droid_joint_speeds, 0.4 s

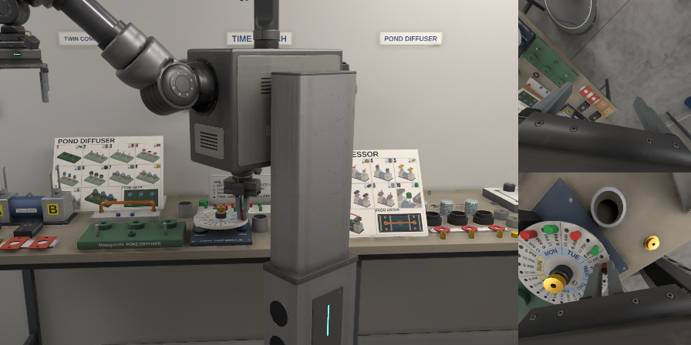R joints 83 11 -121 128 -68 -25 85, 315 -130 79, 0 -1 -100, -87 -49 0, 11. L joints -14 136 19 107 -73 42 127, 416 477 480, 0 0 -100, 0 100 0, 110. Torso joints 827. Base. Camera -899 822 587, 74 -63 -23, -64 -77 0

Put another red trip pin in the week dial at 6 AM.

[0.01, 0.00, 0.00, 0.04, -0.01, -0.02, 0.03, 0.77, 0.01, -0.01, 0.00, 0.01, 0.00, 0.00, 0.00, 0.00, 0.001, 0.000, 0.000, 0.000]
